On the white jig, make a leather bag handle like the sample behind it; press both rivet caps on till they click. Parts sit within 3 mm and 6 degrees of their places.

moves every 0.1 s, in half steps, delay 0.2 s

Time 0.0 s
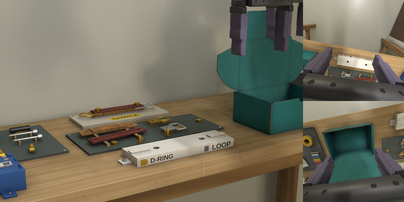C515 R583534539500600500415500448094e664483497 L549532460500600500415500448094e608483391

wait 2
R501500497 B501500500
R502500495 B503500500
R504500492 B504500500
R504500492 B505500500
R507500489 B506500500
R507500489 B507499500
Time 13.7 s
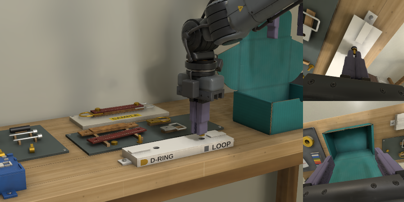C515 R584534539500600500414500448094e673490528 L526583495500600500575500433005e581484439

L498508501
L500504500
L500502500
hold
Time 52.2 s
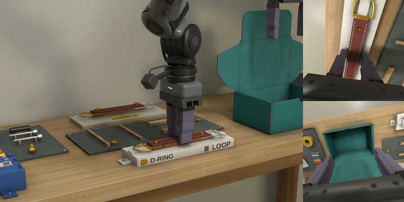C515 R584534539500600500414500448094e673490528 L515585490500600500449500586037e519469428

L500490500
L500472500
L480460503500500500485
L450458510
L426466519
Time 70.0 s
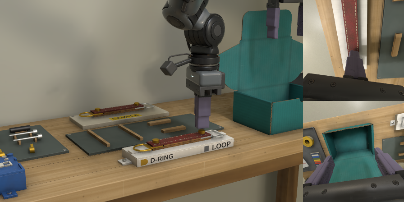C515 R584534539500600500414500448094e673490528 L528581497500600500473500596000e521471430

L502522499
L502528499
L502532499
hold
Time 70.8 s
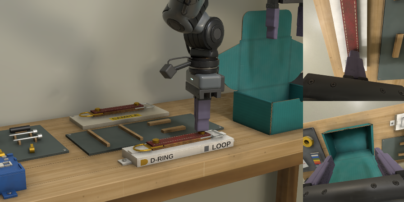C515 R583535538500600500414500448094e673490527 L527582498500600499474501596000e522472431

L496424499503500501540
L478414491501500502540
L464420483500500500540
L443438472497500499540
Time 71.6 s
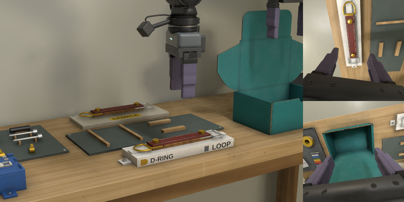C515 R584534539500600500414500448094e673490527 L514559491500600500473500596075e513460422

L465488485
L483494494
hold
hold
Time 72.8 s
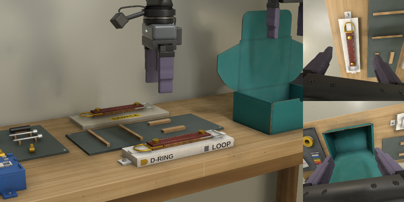C515 R584534539500600500414500448094e673490528 L503555487500600500473500596094e507451420

done
